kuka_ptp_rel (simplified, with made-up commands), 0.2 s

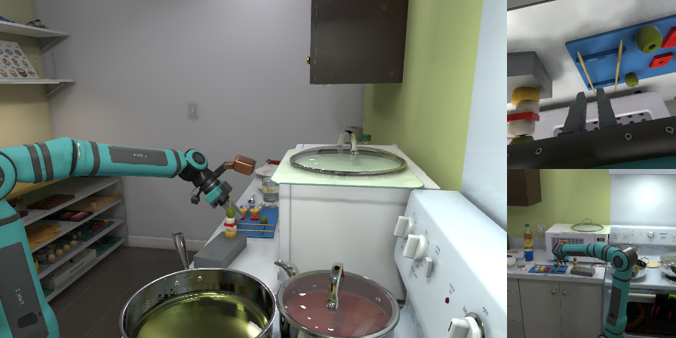R joints -47 -11 114 -40 56 69, 535 336 70, 67 -6 -74, 9 100 0, 17. Base. Camera 642 -783 491, -5 97 -23, 100 5 -2

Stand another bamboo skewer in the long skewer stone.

PTP_REL {A1 -0.05, A2 0.05, A3 0.70, A4 -0.42, A5 -0.52, A6 0.62}
GRIP(13.7)
